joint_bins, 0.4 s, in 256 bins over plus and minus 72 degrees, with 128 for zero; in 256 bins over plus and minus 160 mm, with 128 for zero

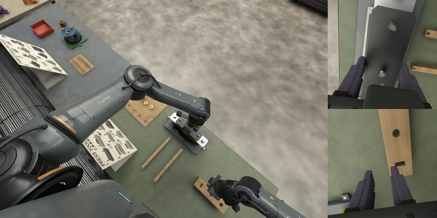R joints 68 52 -123 120 -49 -35 69, 250 -250 131, 0 0 -100, -99 17 0, 29. L joints 71 5 -110 71 -63 -11 58, 446 5 138, 0 -1 -100, -99 17 0, 57. Torso joints 612. Base. Camera 206 31 939, 30 20 -93, 56 -83 0

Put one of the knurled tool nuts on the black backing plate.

128 128 128 128 128 128 128 80 129 129 130 131 126 128 131 192 128 128 128 128
